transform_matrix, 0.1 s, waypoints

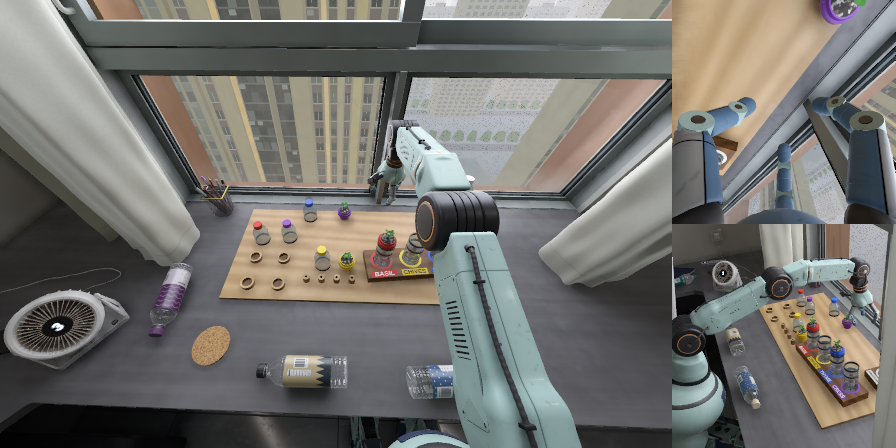R 704 36 145, 16 1 -99, 98 10 16, 72, tips 0 -44 147, 38 22 147, -38 22 146. Base. Camera 55 210 691, 67 1 -74, 2 -100 0
matrix: -0.095 0.983 0.156 0.704 0.995 0.095 0.005 0.036 -0.010 0.156 -0.988 0.145; gripper: 0.072; thumb: 0.000 -0.044 0.147; index: 0.038 0.022 0.147; middle: -0.038 0.022 0.146
base: 0.000 0.000 0.000

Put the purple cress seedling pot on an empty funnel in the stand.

matrix: -0.097 0.984 0.153 0.705 0.995 0.097 0.005 0.038 -0.010 0.152 -0.988 0.145; gripper: 0.073; thumb: 0.000 -0.045 0.147; index: 0.039 0.022 0.147; middle: -0.038 0.023 0.146
base: 0.000 0.050 0.000
